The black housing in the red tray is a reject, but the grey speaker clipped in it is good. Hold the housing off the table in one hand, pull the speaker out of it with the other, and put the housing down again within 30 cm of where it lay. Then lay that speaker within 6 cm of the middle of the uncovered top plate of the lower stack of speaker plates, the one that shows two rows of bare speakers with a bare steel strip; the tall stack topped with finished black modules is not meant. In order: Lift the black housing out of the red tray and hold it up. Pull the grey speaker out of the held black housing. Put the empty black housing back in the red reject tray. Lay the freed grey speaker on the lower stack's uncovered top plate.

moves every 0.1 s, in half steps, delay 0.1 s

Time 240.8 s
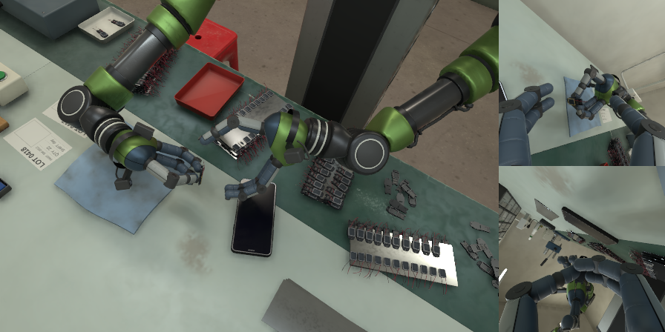C557 R489634329591534478498558582000t500489630i512499627m488511633e490580407 L498622328410532470456432559073t500546645i512455646m488457645e621575373

L494494492458510505500t500488486i500512486m500509489
L496494491458510505500t500493499i500505499m500504500
Rt500510493m500485490 L497496493460510504500t500499497i500501497m500502496
L497496495460510504500t500496498i500503499m500503498
L496498497460512504500t500486493i500511495m500510495
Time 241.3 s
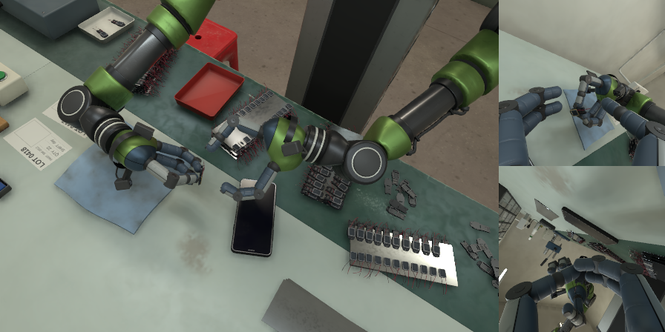C557 R489634329591534478498558582000t500489630i512499627m488511633e490580407 L497621326407521469462450578051t500535635i512466637m488467635e617576373

L497498499460512504500t500499498i500500499m500499500
L497500499461514505500t500495497i500504498m500505497
L500500500461514505500t500506498i500497496m500497497
L501502502461514503500t500505499i500497497m500497498
L502504504461514503500
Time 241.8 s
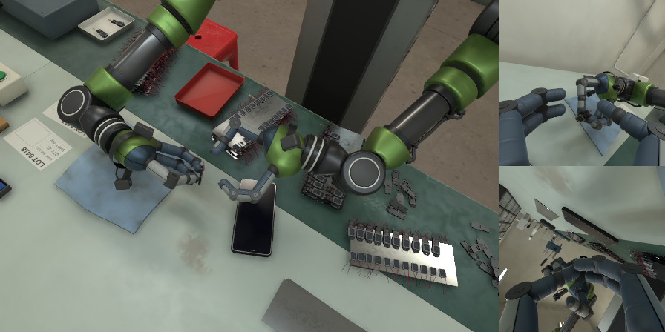C557 R489634329591534478498558582000t500489630i512499627m488511633e490580407 L497621326404510473471473592045t500532630i512469632m488469631e613577373

L503506505461516503500
L505508506461518503500
L505508506461518503500
L508510507462520505500
L509512509464520504500
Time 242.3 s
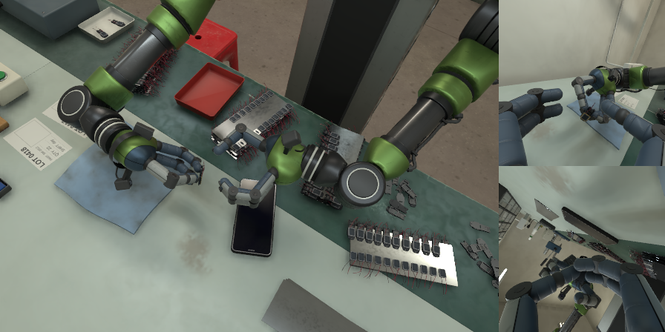C557 R489634329591534478498558582000t500489630i512499627m488511633e490580407 L497622327402502482482497598050t500534631i512467632m488467632e609578372

L511514510464522504500
L514514511466522503500
L516516510468520502500
L516516510472520502500
L515514508474518501500
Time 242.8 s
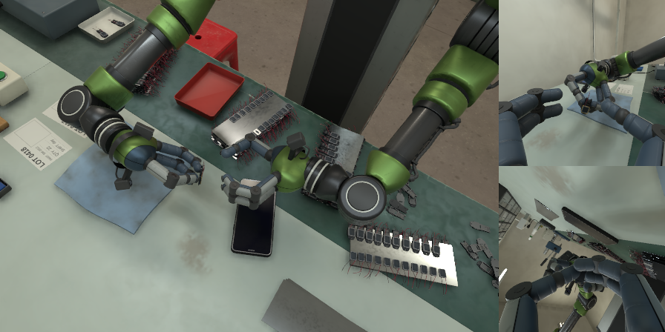C557 R489634329591534478498558582000t500489630i512499627m488511633e490580407 L500625329400498496496520598050t500534631i512467632m488467632e605579370

L512512507480516500500
L510508506485512501500
L506504504
hold
L503500501
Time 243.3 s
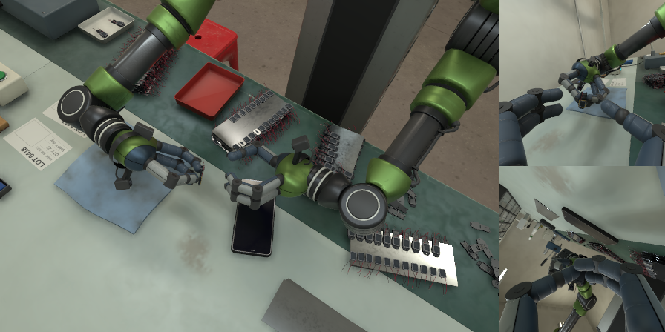C557 R489634329591534478498558582000t500489630i512499627m488511633e490580407 L501627330400497504503529596050t500534631i512467632m488467632e603580369

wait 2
L500500500499504498500t500495499i500505499m500505499
Rt500510494 L497498499499510498500
L495498498497518495500
L491496495497526493500i500501499m500501499
L488498494496532491500t500494498i500504499m500504499
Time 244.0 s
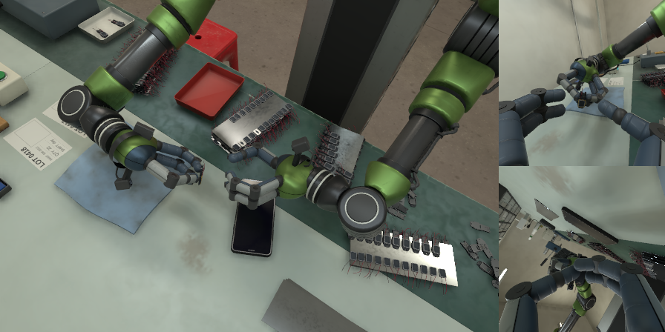C557 R489634329591534478498558582000t500489630i512499627m488511633e490580407 L501627330401499510509530595041t500529630i512471631m488472631e601580366

L486496493496536491500t500498500i500503500m500502500
L486496493496538491500t500495498i500504499m500504499
L486496493495538489500t500501501i500500501m500500501
L486496493497538488500
L484496494497538488500t500502501
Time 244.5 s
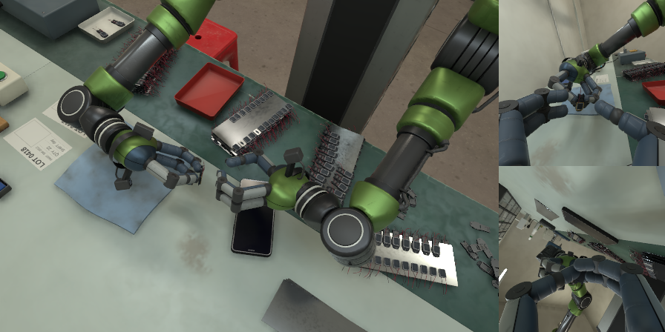C557 R489634329591534478498558582000t500489630i512499627m488511633e490580407 L498627329406506534534531589034t500526629i512474630m488475630e592581355

L484496494495538489500
L487496495496536491500
L488498497497528493500
Rt500509495m500484489 L491500500497520495500
L494500501498512496500
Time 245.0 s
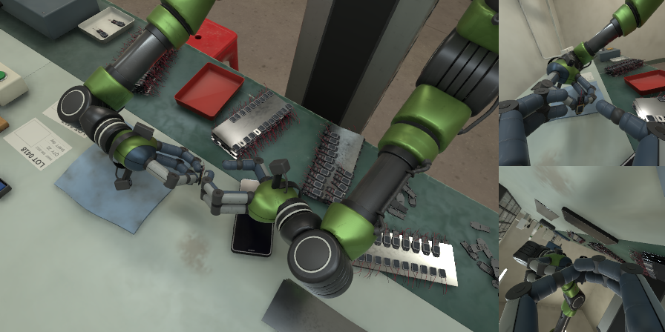C557 R489634329591534478498558582000t500489630i512499627m488511633e490580407 L495627329417512554555530578036t500527630i512474631m488474631e583580345

hold
hold
hold
hold
hold
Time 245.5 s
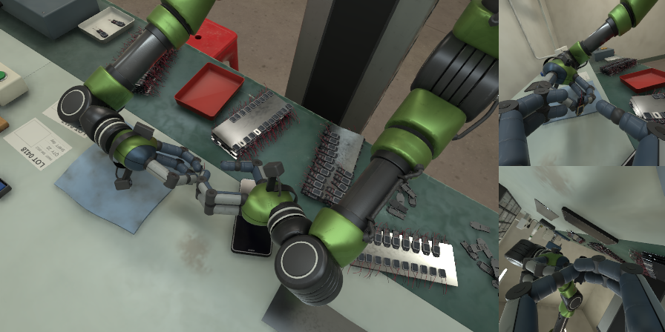C557 R489634329591534478498558582000t500488631i512499627m488510632e490580407 L495627329419514557558530575036t500527630i512474631m488474631e582579343

L501498502498496501500t500495500i500506500m500505500
L501498502499492503500
Rt500511493m500486491 L502500504498484505500t500495500i500506500m500505500
L501500506499478507500t500495500i500506500m500505500
L502502508499474507500t500495500m500505500
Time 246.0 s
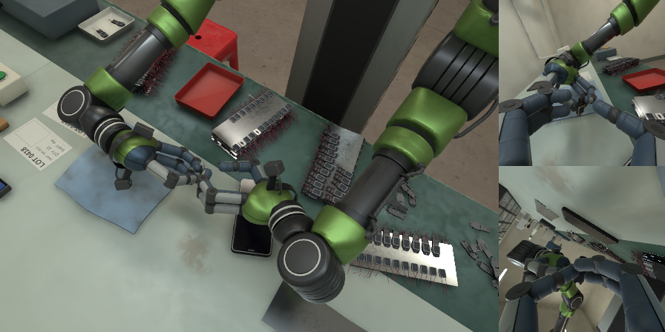C557 R489634329591534478498558582000t500488631i512499627m488510631e490580407 L494627329416513553554531578025t500522630i512480631m488479631e584580346

L499502507500472509500t500495497i500504498m500504498
L499504507500470509500t500498500i500502500m500503500
L497504508498470510500t500495497i500505498m500504498
L497504508498470510500t500501501i500500501m500500501
L497502508498472510500t500501501i500499500
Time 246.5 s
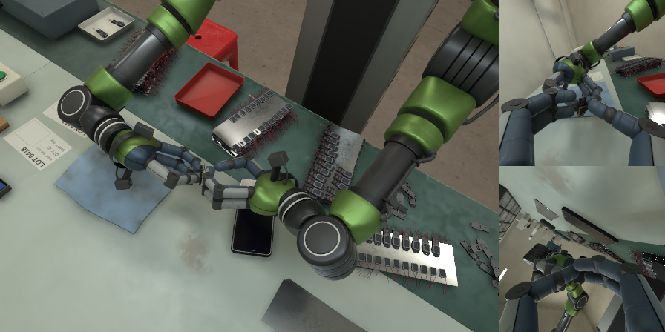C557 R489634329591534478498558582000t500488631i512499627m488510631e490580407 L494627330407508536537535586013t500515628i512486630m488485630e591581354

L497502508499476507500m500499501
L494502507500480504500i500499500
L494500505500486504500
L494500505
L493500503499494503500
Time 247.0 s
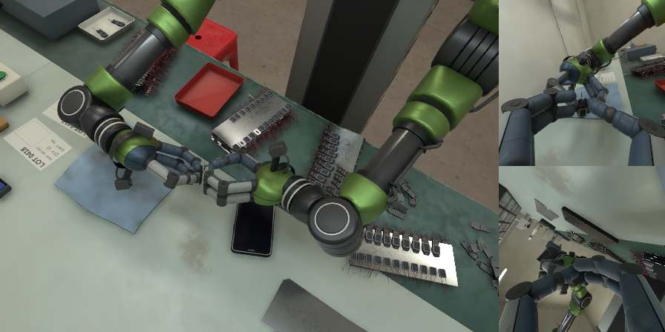C557 R489634329591534478498558582000t500488631i512499627m488510631e490580407 L492628330403504522522536590016t500517629i512484630m488484631e596581359

L493500503499494503500
L493500503
L493500503501496502500
L493500503501496502500
L495500503501496502500
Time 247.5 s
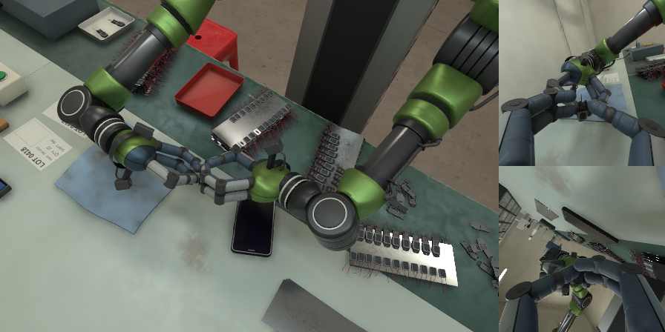C557 R489634329591534478498558582000t500488631i512499627m488510631e490580407 L491628331402503519519537591016t500517629i512484630m488484631e596581359

L497498504
L499498503
hold
hold
hold
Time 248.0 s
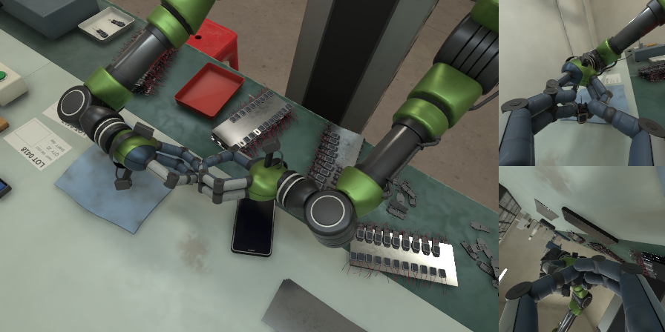C557 R489634329591534478498558582000t500488631i512499627m488510631e490580407 L490628331402502518517537591016t500517629i512484630m488484631e596581360

Rt500511492m500487492 L502498499
hold
hold
L500500500
hold
hold
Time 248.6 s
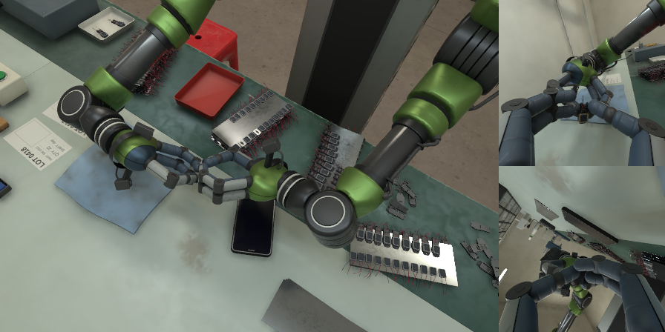C557 R489634329591534478498558582000t500489630i512499627m488511632e490580407 L490628331402502518517537591016t500517629i512484630m488484631e596581359

hold
Lt500496500i500504500m500504500
Lt500495500i500505500m500505500
Li500505500m500505500
Lt500495500i500505500m500505500
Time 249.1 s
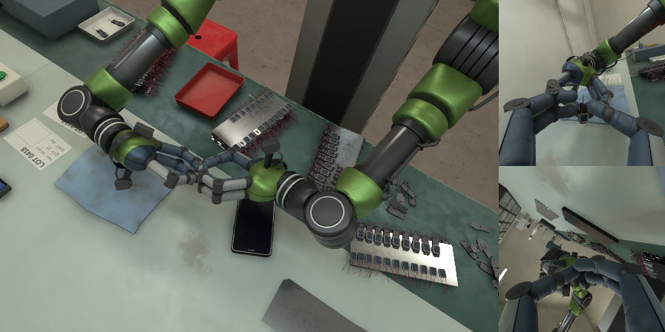C557 R489634329591534478498558582000t500489630i512499627m488511632e490580407 L490628331402502518517537591009t500513629i512488630m488488631e596581359

Lt500495500i500505500m500505500
Lt500501500i500505500m500505500
Lt500499500i500502500m500503500
Lt500497498i500500499m500502498
Lt500493497i500501499m500502498
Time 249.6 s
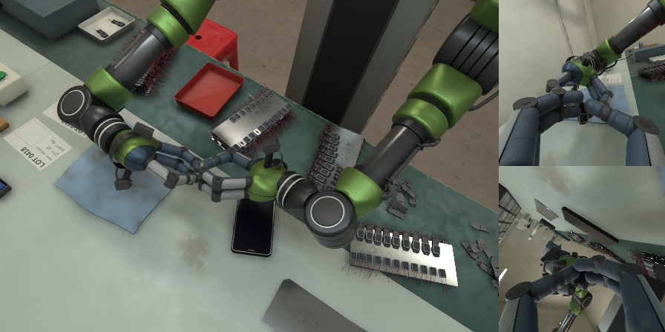C557 R489634329591534478498558582000t500489630i512499627m488511632e490580407 L490628331402502518517537591002t500512630i512494631m488492631e596581359

Li500501499
Lm500503498
Lm500504498
hold
Lt500495497
Lt500496497m500503498
Lt500496498
L502498499500502500500i500500499
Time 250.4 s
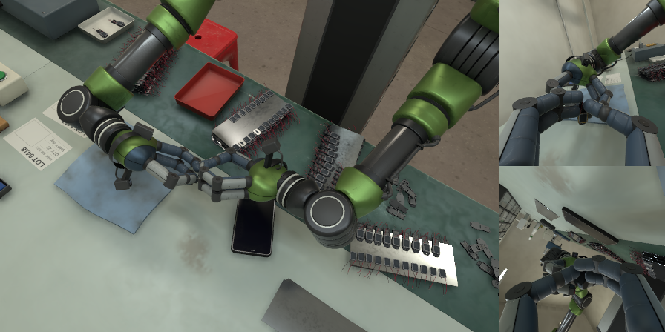C557 R489634329591534478498558582000t500489630i512499627m488511632e490580407 L490628331402502518517537591002t500511630i512493630m488491631e596581359

L502498499499506498500t500497498i500499500m500502499
L502498499498510496500
L502498499498512496500
L502498499500512496500
L503498501500512496500
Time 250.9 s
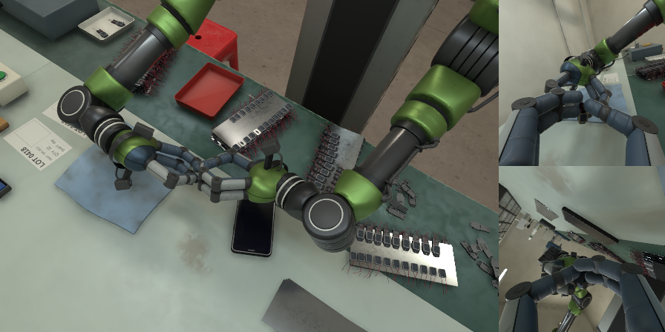C557 R489634329591534478498558582000t500489630i512499627m488511632e490580407 L490628331403504522522537590003t500512630i512493630m488491631e594581357

L503498501499512494500
L503498501500512496500
L502498499498508496500
hold
hold
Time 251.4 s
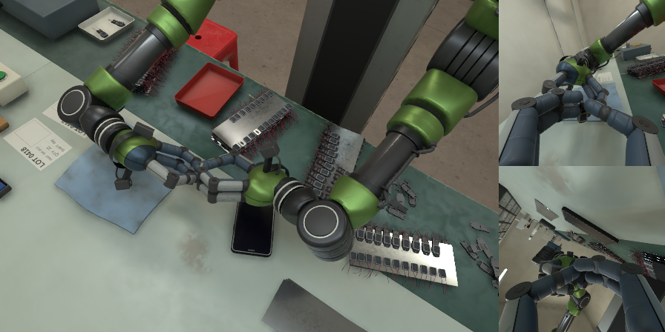C557 R489634329591534478498558582000t500489630i512499627m488511632e490580407 L490628331405507529530536588003t500512630i512493630m488491631e592581355

Lm500501500
L503498501
hold
hold
Lt500498499
Lt500501500m500501500
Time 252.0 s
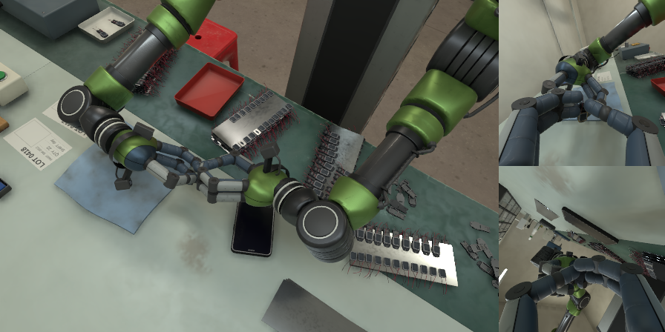C557 R489634329591534478498558582000t500489630i512499627m488511632e490580407 L490628331405507530530536588003t500512630i512493630m488491631e592581355

Lt500502500i500498500m500498500
Lt500503500i500497500m500497500
Lt500504500i500495500m500495500
Li500495501m500495500
hold
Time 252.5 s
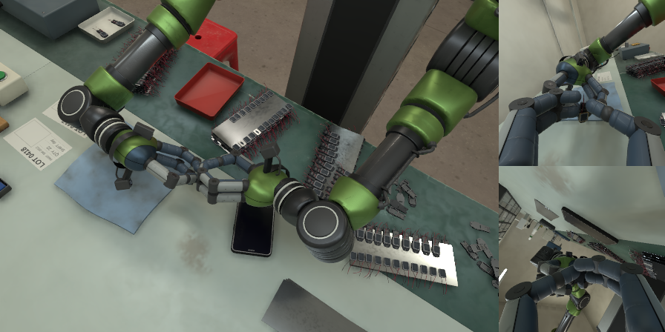C557 R489634329591534478498558582000t500489630i512499627m488511632e490580407 L490628331405507530530536588010t500515630i512489630m488488631e592581355

Lt500500499
hold
Li500499500
hold
L503500501501496502500
L503502501502494504500
L504502500502492504500
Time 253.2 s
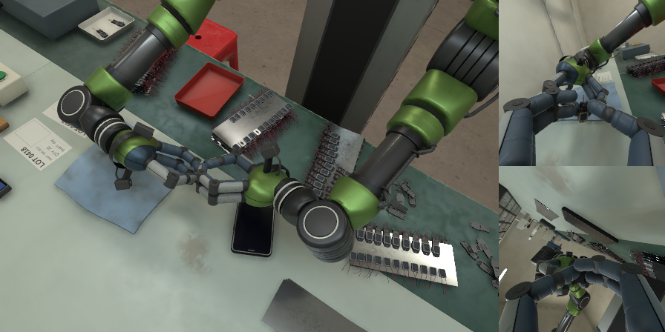C557 R489634329591534478498558582000t500489630i512499627m488511632e490580407 L490628331404507528529536589013t500516629i512486631m488485631e593581356

L502502499499492503500
hold
hold
hold
L503500501
hold
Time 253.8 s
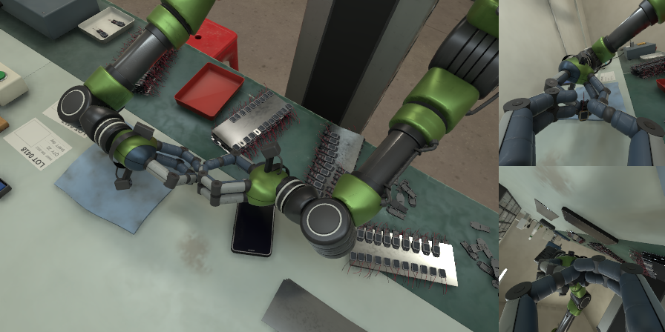C557 R489634329591534478498558582000t500489630i512499627m488511632e490580407 L490628330403506525525537589013t500516629i512486631m488485631e594581357

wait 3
L504500503
L505500502
hold
L505498502
hold
hold
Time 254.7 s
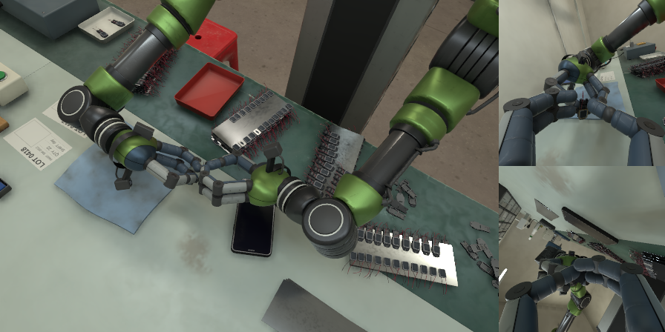C557 R489634329591534478498558582000t500489630i512499627m488511632e490580407 L491628330403506525525537589013t500516629i512486631m488485631e594581357

hold
Lt500496500i500504500m500505500
Lt500495500i500505500
Lt500495500i500505500m500505500
Lt500495500i500505500m500506500
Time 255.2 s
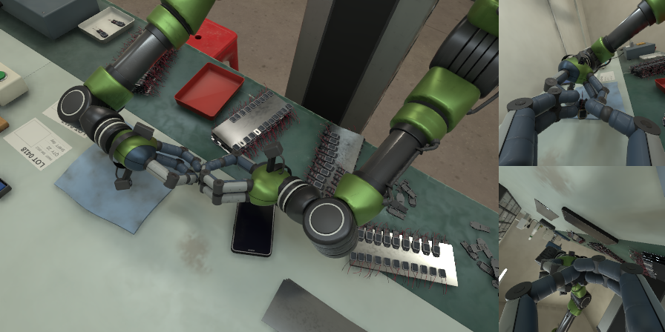C557 R489634329591534478498558582000t500489630i512499627m488511632e490580407 L491628331403506525525537589005t500511629i512490631m488490631e594581357

Lt500495500i500505500m500505500
Lt500495500i500505500m500505500
Lt500498499i500502499m500502499
Lt500497498i500503498m500503498
Lt500497498m500503498
